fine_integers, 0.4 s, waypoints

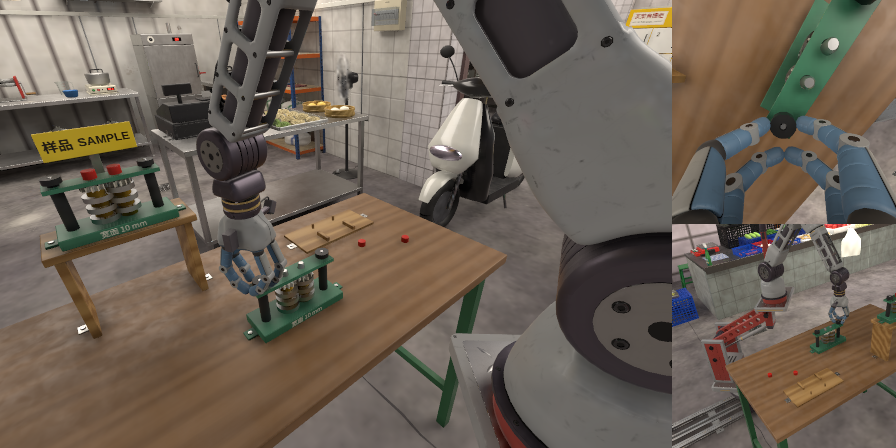R 680 -249 125, 0 0 -100, -96 29 0, 27, tips 18 -22 146, 18 21 146, -18 7 142, -18 -8 142. Base. Camera 501 223 516, 5 -87 -49, -100 -5 -2
67963,-24935,12531,-18742,25157,-31,2727,1796,-2194,14648,1842,2133,14629,-1842,737,14194,-1842,-762,14184,0,0,0

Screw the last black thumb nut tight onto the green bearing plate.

66670,-25068,13352,-27114,15796,121,3496,1798,-2611,14545,1842,2584,14528,-1842,1184,14199,-1842,-1209,14190,1,0,0
